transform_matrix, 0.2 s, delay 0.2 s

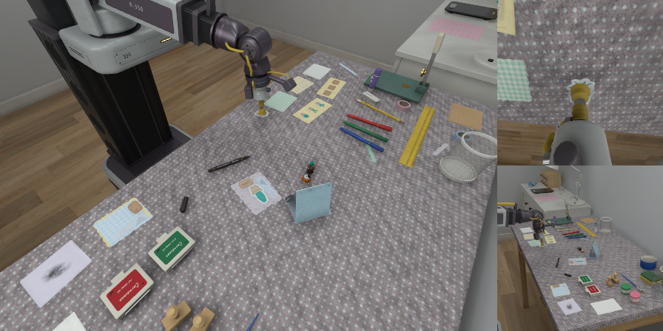R 583 102 38, 15 3 -99, 36 -93 3, 0. Camera 933 -381 490, -42 50 -76, 77 64 0
matrix: 0.920 0.362 0.147 0.583 0.362 -0.932 0.027 0.102 0.147 0.029 -0.989 0.038; gripper: 0.000

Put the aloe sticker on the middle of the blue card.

matrix: 0.929 0.329 0.172 0.582 0.329 -0.944 0.027 0.095 0.171 0.031 -0.985 0.044
